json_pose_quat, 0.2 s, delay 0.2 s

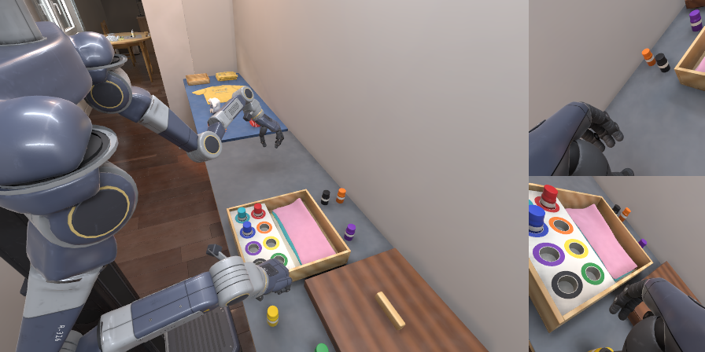R 338 -214 119, 0 0 -100, 92 38 0, 44, tips 15 17 124, 24 76 125, 6 76 125, -10 40 66, -22 39 59. L 587 352 178, 0 0 -100, -90 44 0, 36, tips 15 -22 124, 21 -72 125, 4 -72 125, -13 -72 122, -27 -74 109. Base. Camera 212 -505 750, 29 72 -63, 93 -38 -1
{"right": {"position": [0.338, -0.214, 0.119], "rotation": [0.001, -0.555, -0.832, 0.001], "gripper": 0.044, "thumb": [0.015, 0.017, 0.124], "index": [0.024, 0.076, 0.125], "middle": [0.006, 0.076, 0.125], "ring": [-0.010, 0.040, 0.066], "little": [-0.022, 0.039, 0.059]}, "left": {"position": [0.587, 0.352, 0.178], "rotation": [0.002, 0.531, -0.847, -0.001], "gripper": 0.036, "thumb": [0.015, -0.022, 0.124], "index": [0.021, -0.072, 0.125], "middle": [0.004, -0.072, 0.125], "ring": [-0.013, -0.072, 0.122], "little": [-0.027, -0.074, 0.109]}, "base": [0.000, 0.000, 0.000]}

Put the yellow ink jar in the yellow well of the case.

{"right": {"position": [0.334, -0.251, 0.076], "rotation": [-0.003, -0.577, -0.817, 0.001], "thumb": [0.015, 0.018, 0.124], "index": [0.024, 0.075, 0.125], "ring": [-0.010, 0.040, 0.065]}}
